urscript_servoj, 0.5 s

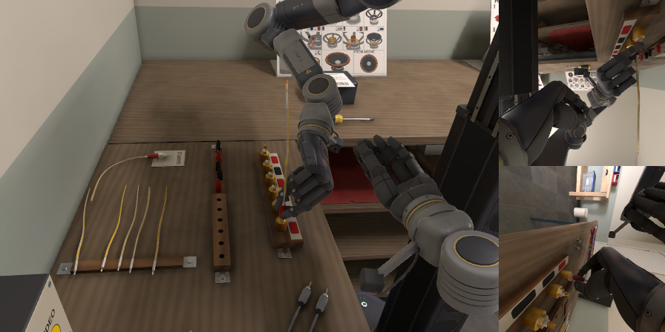R joints 42 60 -134 121 -19 -35 8, 315 52 64, 74 28 -62, -36 93 0, 1, tips 15 35 124, 16 57 126, 6 45 63, -10 43 56, -22 42 51. L joints -41 -52 39 121 120 -84 114, 207 80 195, 34 -82 46, 48 57 66, 0, tips 15 -41 123, 22 -51 126, 4 -50 125, -12 -51 122, -27 -53 109. Torso joints 632. Base. Camera 466 542 493, -14 -82 -56, -99 15 3
servoj([0.7314, 1.0452, -2.3403, 2.1186, -0.3364, -0.6058, 0.1337]) # right
rq_move(253) # right
set_thumb([0.015, 0.035, 0.124]) # right
set_index([0.016, 0.057, 0.126]) # right
set_middle([0.006, 0.045, 0.063]) # right
set_ring([-0.010, 0.043, 0.056]) # right
set_little([-0.022, 0.042, 0.051]) # right
servoj([-0.7124, -0.9091, 0.6812, 2.1116, 2.0969, -1.4603, 1.9897]) # left
rq_move(255) # left
set_thumb([0.015, -0.041, 0.123]) # left
set_index([0.022, -0.051, 0.126]) # left
set_middle([0.004, -0.050, 0.125]) # left
set_ring([-0.012, -0.051, 0.122]) # left
set_little([-0.027, -0.053, 0.109]) # left
set_torso([0.632])
set_base([0.000, 0.000, 0.0000])

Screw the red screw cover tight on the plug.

servoj([0.6980, 1.2622, -2.3107, 2.0370, -0.2845, -0.1796, 0.1340]) # right
rq_move(246) # right
set_thumb([0.015, 0.033, 0.124]) # right
set_index([0.016, 0.059, 0.126]) # right
set_ring([-0.010, 0.043, 0.055]) # right
set_little([-0.021, 0.042, 0.051]) # right
set_thumb([0.015, -0.044, 0.123]) # left
set_index([0.021, -0.048, 0.125]) # left
set_middle([0.005, -0.049, 0.124]) # left
set_base([0.000, 0.000, -0.0001])
